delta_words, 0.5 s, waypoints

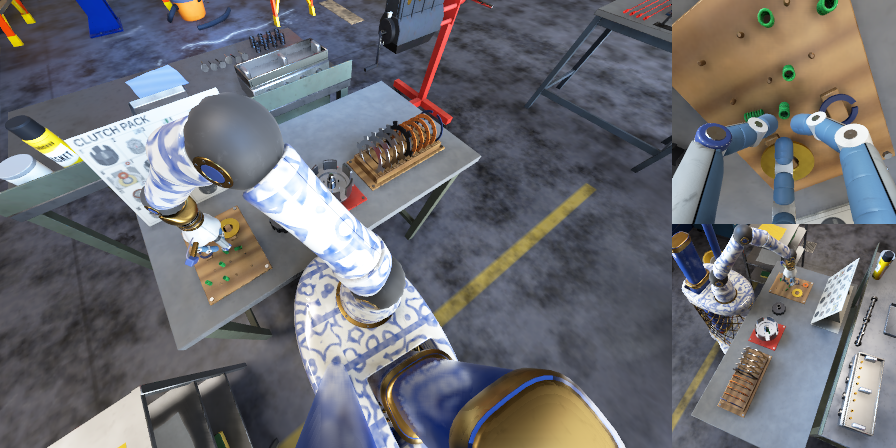R -350 628 260, 0 100 -1, -90 0 43, 15, tips 0 -15 147, 13 8 146, -14 8 147. Base. Camera 689, 0 88 47, 100 0 0

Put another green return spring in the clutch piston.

R down 29 near 2 tipaway 0 open 5t500497500i502501500m498501500 B500500500
